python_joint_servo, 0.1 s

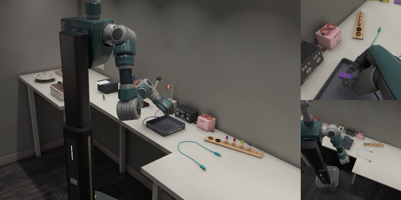R joints -25 20 -8 123 147 89 -51, 337 -315 94, 51 -11 -86, -21 -98 0, 2, tips 17 34 124, 16 58 126, 6 44 65, -10 42 58, -21 41 53. Torso joints 851. Base. Camera -1116 -942 823, 82 43 -38, 48 -88 4
arm.servo_j([-0.443, 0.348, -0.146, 2.138, 2.569, 1.548, -0.889])
arm.gripper.move(0.002)
arm.move_thumb(0.017, 0.034, 0.124)
arm.move_index(0.016, 0.058, 0.126)
arm.move_middle(0.006, 0.044, 0.065)
arm.move_ring(-0.010, 0.042, 0.058)
arm.move_little(-0.021, 0.041, 0.053)
torso.move(0.851)
base.move(0.000, 0.000, 0.000)

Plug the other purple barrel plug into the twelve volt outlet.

arm.servo_j([-0.334, 0.318, -0.095, 1.962, 2.562, 1.512, -0.818])
arm.gripper.move(0.000)
arm.move_thumb(0.017, 0.045, 0.122)
arm.move_index(0.017, 0.046, 0.122)
arm.move_middle(0.006, 0.045, 0.064)
arm.move_ring(-0.010, 0.043, 0.056)
arm.move_little(-0.021, 0.042, 0.052)
